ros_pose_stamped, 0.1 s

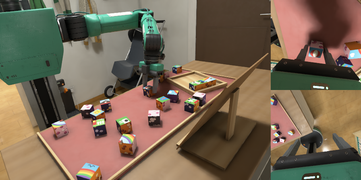R 515 -199 330, 0 0 -100, 0 -100 0, 110. L 405 455 40, 4 -19 -98, 97 25 -1, 52. Base. Camera 1077 73 385, -83 38 -41, 46 88 -11
right_pose: {position: {x: 0.5145, y: -0.1990, z: 0.3304}, orientation: {x: 1.000, y: 0.000, z: -0.001, w: 0.001}}
right_gripper: {position: 0.1100}
left_pose: {position: {x: 0.4049, y: 0.4548, z: 0.0399}, orientation: {x: 0.610, y: 0.787, z: -0.062, w: 0.072}}
left_gripper: {position: 0.0519}
base: {forward: 0.0000, left: 0.0000, turn_left: 0.000}

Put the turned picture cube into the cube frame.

right_pose: {position: {x: 0.5149, y: -0.1990, z: 0.3302}, orientation: {x: 1.000, y: 0.000, z: -0.001, w: 0.000}}
left_pose: {position: {x: 0.4074, y: 0.4524, z: 0.0440}, orientation: {x: 0.612, y: 0.791, z: -0.003, w: -0.001}}
